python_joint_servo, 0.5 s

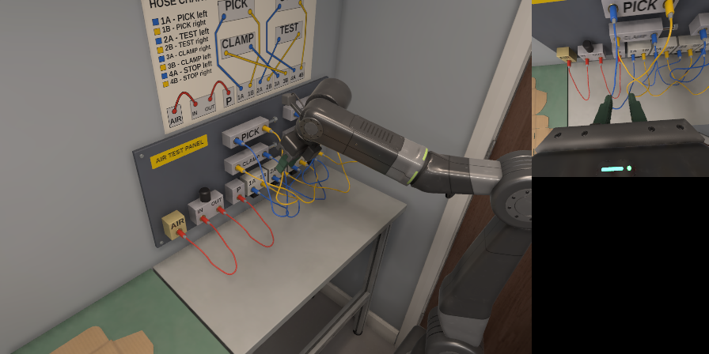R joints -21 8 65 -9 80 20, 532 76 321, 48 1 -88, 1 -100 -1, 29. Torso joints 219. Base. Camera 33 640 804, 58 -58 -57, -70 -71 0
arm.servo_j([-0.370, 0.143, 1.138, -0.164, 1.393, 0.355])
arm.gripper.move(0.029)
torso.move(0.219)
base.move(0.000, 0.000, 0.000)

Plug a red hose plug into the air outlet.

arm.servo_j([-0.143, 0.220, 0.849, -0.056, 1.628, 0.124])
arm.gripper.move(0.070)
